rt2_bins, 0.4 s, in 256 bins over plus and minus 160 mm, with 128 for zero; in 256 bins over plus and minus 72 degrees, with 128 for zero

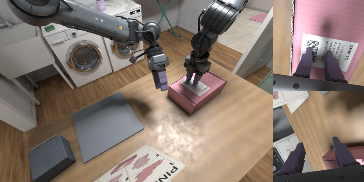R 381 -181 1020, 62 -16 -77, -74 19 -64, 60. L 386 2 950, 3 0 -100, 100 9 3, 28. Base. Camera 658 -411 1418, -60 26 -76, 49 87 -9

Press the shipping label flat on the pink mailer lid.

0 128 128 128 128 128 128 92 128 129 122 128 127 128 179 128 128 128
